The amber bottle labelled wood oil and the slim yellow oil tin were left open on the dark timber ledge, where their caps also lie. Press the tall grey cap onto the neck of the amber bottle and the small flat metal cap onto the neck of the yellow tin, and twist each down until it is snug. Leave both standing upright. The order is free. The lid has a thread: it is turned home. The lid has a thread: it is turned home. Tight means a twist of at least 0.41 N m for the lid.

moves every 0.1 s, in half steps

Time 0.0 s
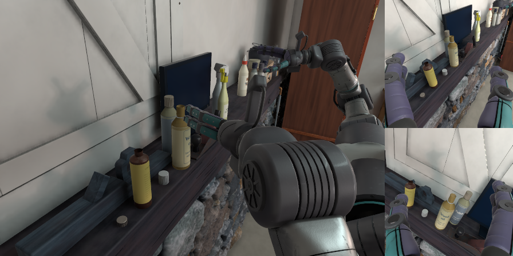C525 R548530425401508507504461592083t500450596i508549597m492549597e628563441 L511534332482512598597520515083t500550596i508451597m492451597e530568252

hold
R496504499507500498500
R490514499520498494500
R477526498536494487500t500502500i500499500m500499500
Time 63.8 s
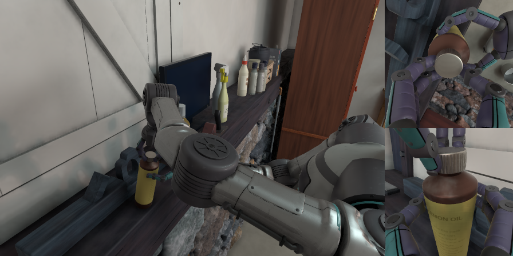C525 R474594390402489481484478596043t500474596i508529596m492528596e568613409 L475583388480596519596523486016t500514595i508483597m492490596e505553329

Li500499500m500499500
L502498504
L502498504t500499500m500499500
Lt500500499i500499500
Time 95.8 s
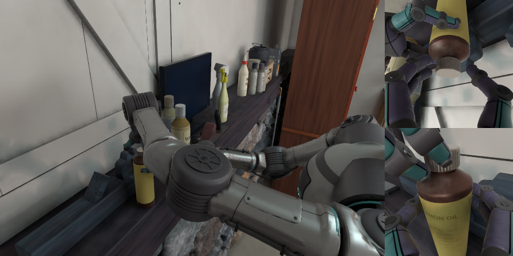C525 R469594396402506481481497598043t500471596i508525597m492524597e564605416 L469583394487586549403500475035t500524596i508477597m492477596e503556326

Rt500526493i500480495m500481495 Lm500500501
Rt500509499i500493499m500493499
Rt500499500i500500501m500500501
Ri500501500m500501500
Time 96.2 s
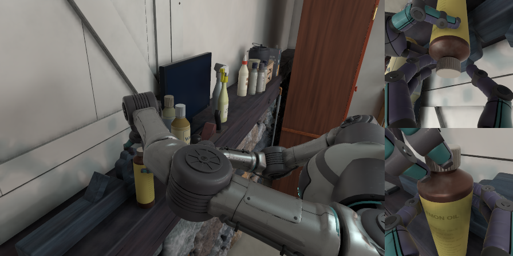C525 R469594396402506481481497598045t500470596i508526597m492526597e564605416 L469583394487586549403500475036t500524596i508477597m492477597e503556326

Rt500499500
hold
Rt500497500i500502500m500502500
Rt500493500i500508500m500508500
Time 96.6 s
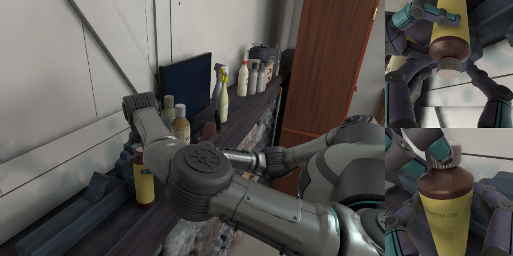C525 R469595396402507481481497598048t500468596i508528597m492527597e564605416 L469583394487586548403500475035t500524596i508477597m492477597e503556326

Rt500494500m500508500
Rt500498500i500505500m500505500
Rt500502501
hold
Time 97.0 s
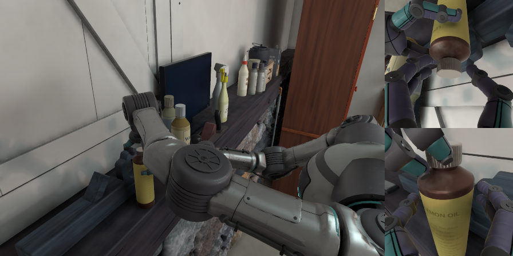C525 R469595396402507481481497598059t500464596i508534597m492534597e564605416 L469583394487586548403500475035t500524596i508477597m492477597e503556326

R503500500t500501500i500501500m500501500 L500498500t500501500i500499500m500499500
R511498502t500499500i500502500m500502500 L501490499
R526494505t500498500 L504480496t500502500i500498500m500498500
R546490507t500495500i500505500m500505500 L507468490t500502500i500497500m500497500
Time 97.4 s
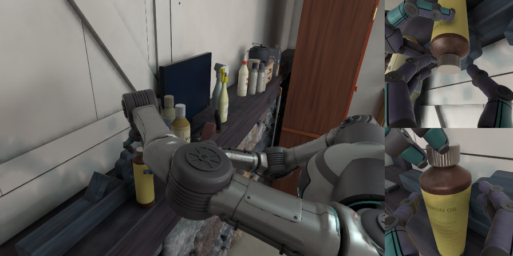C525 R472594397402507481481497598060t500464596i508536597m492535597e566606417 L469580393487587548403500475037t500525596i508476597m492476597e503555326

R560488509500500497500t500498500i500502500m500502500 L509458484i500498500m500498500
R561484508501500490500t500496500i500504500m500504500 L520460472t500502500i500498500m500498500
R554480506502500480500t500495500i500505500m500505500e527482541 L531468463
R544480503503500467500e509452555 L537478458e488494442
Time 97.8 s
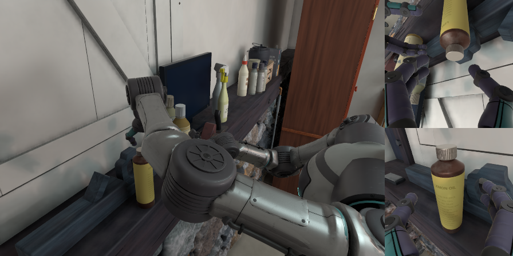C525 R484591399403514482481497598070t500459596i508540597m492540597e574607424 L473572388487586548403499475041t500527596i508474597m492474597e502550318

R535480500504500457500e494430554 L538486456i500499500m500499500
R531480499507500454500e485420546 L530492468
R528480499505500456500e483420536 L519494479
R521486501504502466500e485438522 L510498490
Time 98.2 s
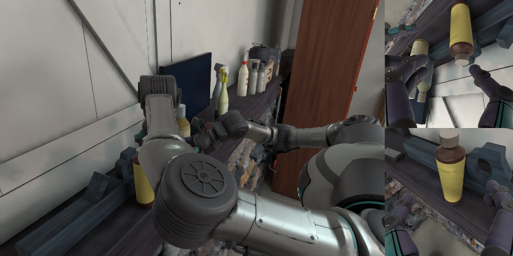C525 R491587399413546483481500598075t500456596i508543597m492543597e572590434 L480570381487586548403499475042t500527596i508474597m492473597e501550309

R513490501503500479500e490460510
R506494500501500490500e496480504
hold
hold
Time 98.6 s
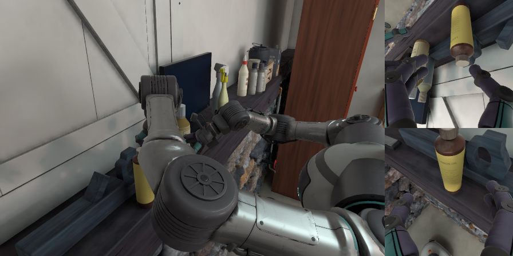C525 R493586399418555485482500598075t500456596i508543597m492543597e571585435 L480570380487586548403500475042t500527596i508474597m492473597e501550309

hold
hold
hold
hold
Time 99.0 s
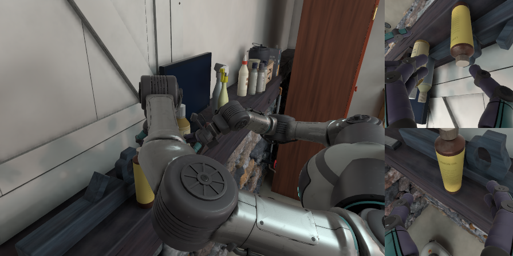C525 R493586399417554485482500598075t500456596i508543597m492543597e571585435 L480570380487587548403500475042t500527596i508474597m492473597e501550309

hold
hold
hold
hold
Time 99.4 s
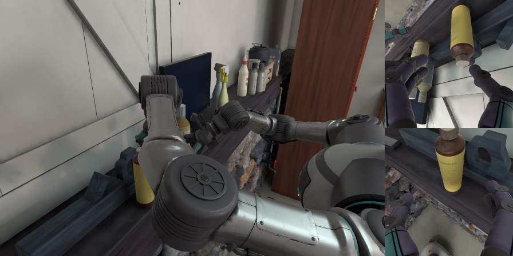C525 R493586399417554485482500598075t500456596i508543597m492543597e571585435 L480570380487587548403500475042t500527596i508474597m492473597e501550309

done
